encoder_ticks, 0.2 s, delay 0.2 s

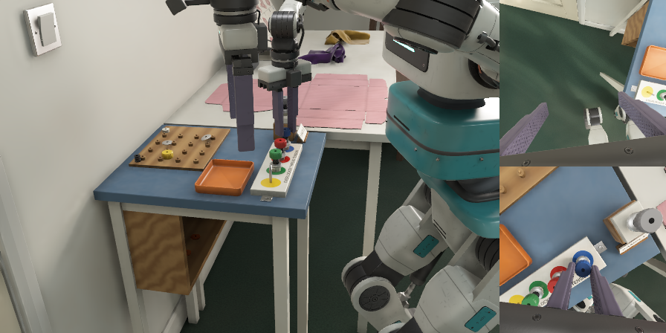R joints 110 63 -115 132 -88 79 -49, 333 -247 73, 0 0 -100, -90 -45 0, 28. L joints 118 33 -98 87 -67 98 -126, 480 166 258, 0 0 -100, 0 -100 0, 128. Torso joints 280. Base. Camera 544 917 561, -9 -89 -45, -99 12 -4
3297,2766,739,3553,1043,2945,1486,28,3386,2424,927,3038,1282,3163,612,128,280,0,0,2048

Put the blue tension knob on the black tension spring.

3294,2763,735,3544,1041,2940,2043,20,3386,2423,927,3036,1282,3164,611,128,280,0,0,2048
